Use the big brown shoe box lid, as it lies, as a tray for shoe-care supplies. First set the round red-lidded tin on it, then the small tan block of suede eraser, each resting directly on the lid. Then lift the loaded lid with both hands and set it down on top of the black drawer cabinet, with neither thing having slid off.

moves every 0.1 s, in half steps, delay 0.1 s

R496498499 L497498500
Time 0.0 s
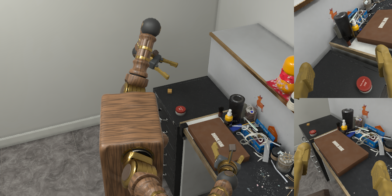C538 R574752477522532592589532467100e515711368 L530759630585533459454509412100e495682608

L497502500500498503500
L498510499500494506500
L501522493498486511500
L504534490497480519496
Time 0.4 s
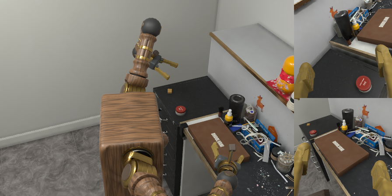C538 R574752477522532592589532467100e515711368 L530760630585535461456508411100e495682608

L505544488496474526500
L508550488498470530500
L508554488496466531500
L506556487495464533497e569502454
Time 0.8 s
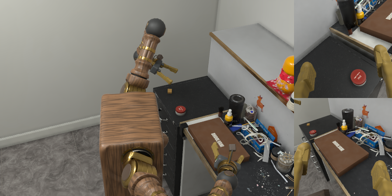C538 R574752477522532592589532467100e515711368 L532768628584547474470501405096e500681604

L506556487495464533500e573504450
L505556486497466534500e574508448
L505556486498466533500e574508445
L505556486498466533496
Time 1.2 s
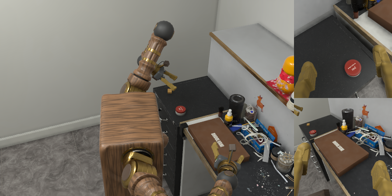C538 R574752477522532592589532467100e515711368 L533778626577562490492494401093e509681598

L505556486495466533500
L505554486495466533500
L505554486495466533500
L505554486498466533496
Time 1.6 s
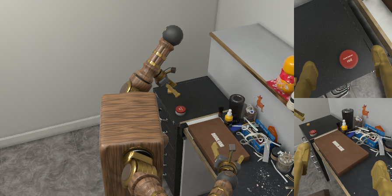C538 R574752477523532592589532467100e515711368 L535788623564576503514492401089e519682590

L505554486498466533500e573534423
L503554484496464531500e570536423
L503552484496466531500e560538428
L502550486496468529500e551534436
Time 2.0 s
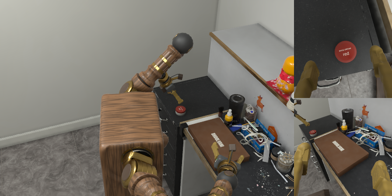C538 R574752477523532592589532467100e515711368 L536797620546588513536495407085e530686579

L502540489497474524500
L502530491497480519497
L500518494498488511500
hold
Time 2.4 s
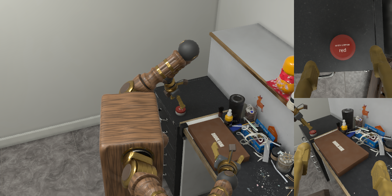C538 R574753477522532592589532467100e515711368 L537804618531593517550499413083e536691571

hold
hold
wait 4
L494500500
L492500501
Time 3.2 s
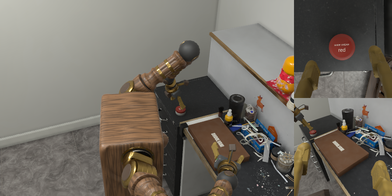C538 R574752477522532592589532467100e515711368 L537805618530594517551500414082e536691570

hold
hold
L496500499
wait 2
L499506502
L502516504
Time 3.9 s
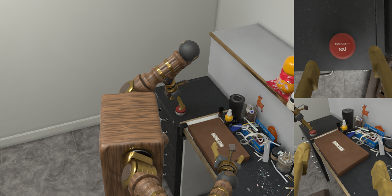C538 R574752477522532592589532467100e515711368 L537805618530594517551500414082e536691570

L508536507
L515558510500500500497
L518568513
L518570513e539576513
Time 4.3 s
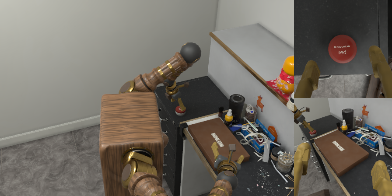C538 R574752477522532592589532467100e515711368 L538810619530594517551500414082e539696572

L515558510500500500500
L510544506
L506526505
hold
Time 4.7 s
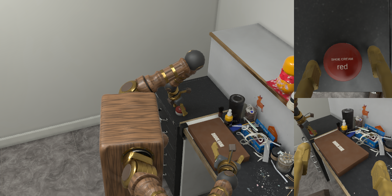C538 R574753477522532592589532467100e515711368 L542821621529594517551500414079e544707575

hold
hold
L496498499500500500464
hold
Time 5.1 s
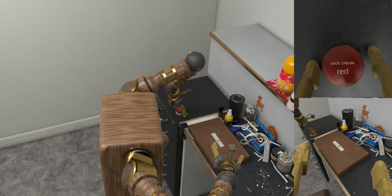C538 R574752477522532592589532467100e515711368 L542823622530594517551500414079e545708576

hold
hold
hold
Le499498504
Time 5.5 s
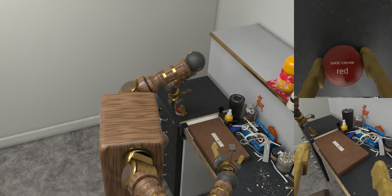C538 R574752477522532592589532467100e515711368 L542822622529594517551500414056e545708576

Le490488518
Le481478531
L496490499
L494476495e478464510
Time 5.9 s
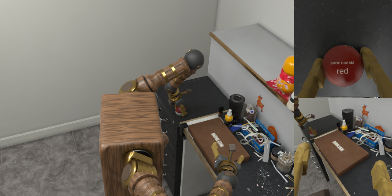C538 R574752477522532592589532467100e515711368 L542822622529594518551500414056e543706578

L493448486500502500500
L494422473
R495496496 L505408449500506500500
L517410422500508500500
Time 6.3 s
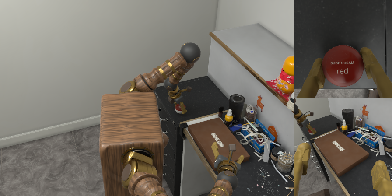C538 R574753477522532592589532467100e515711368 L542815620530594517550500414056e538696578

L532422403500512500500
L541434392499512502500
L552448389499514502500
L561460388497514500500
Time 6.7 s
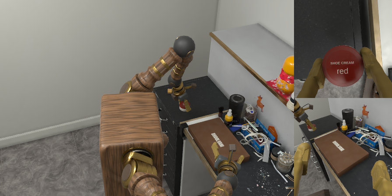C538 R574752477522532592589532467100e515711368 L547801605530594516545501411056e529681563

L569472388498514499500
L575482390498514499500e485488481
L578490390498514499500e496496507
L580494390497514500500e506502542
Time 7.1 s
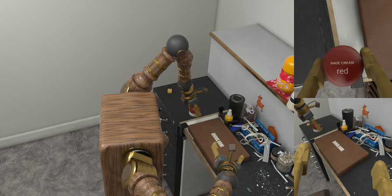C538 R574752477522532592589532467100e515711368 L559795586531594514538501408056e521674551

L583496392498514499500e516510570
L586494395498514499500e530522582
L584496398500512497500e544536581
L576500404497512497500e555546564
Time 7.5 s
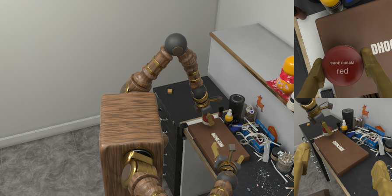C538 R574752477522532592589532467100e515711368 L574794568532594512531501405056e520673554

L563500422497510497500e554546545
L544500443
L523500467498504499500
hold
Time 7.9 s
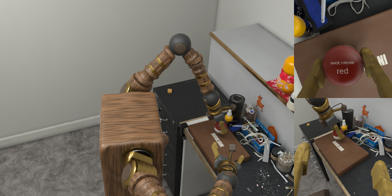C538 R574752477522532592589532467100e515711368 L586794554533594509525500403056e525677559

hold
hold
L496508499
L496518499
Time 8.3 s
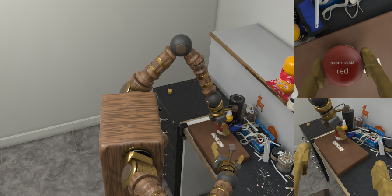C538 R574752477522532592589532467100e515711368 L588794552533594508525500403056e526678559

L496534499
L494542498
L494540498
L494530498
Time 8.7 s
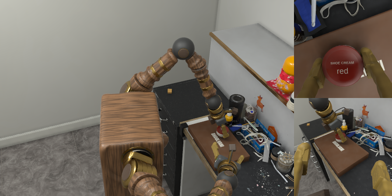C538 R574752477522532592589532467100e515711368 L588799552533594508525500403056e529680554

L494516498
L494508498500502500500
hold
hold
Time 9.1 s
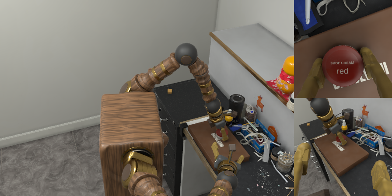C538 R574752477522532592589532467100e515710368 L588802552533594508524500403056e531683549

hold
L494502498500500500521
hold
L496500499
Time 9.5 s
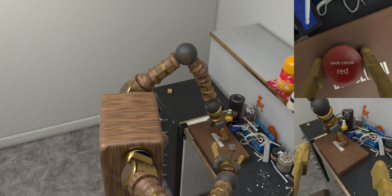C538 R574752477522532592589532467100e515711368 L588802552533594508524500403062e531683550

L494496498
L491486498
L484470497
L472448502500498500500
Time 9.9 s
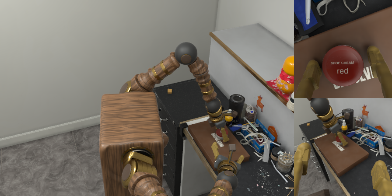C538 R574752477522532592589532467100e515711368 L588802552533594508524500403077e530682551

L460432515500494500497
L449448549501484498500
L442476582501474498494
L439504606501466498500
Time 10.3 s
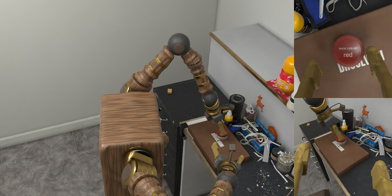C538 R574752477522532592589532467100e515711368 L582792555533594510528500404074e522675558

L438518616501464498497
L439524619503464500500
L437524618503464500497
L437524618503464500500
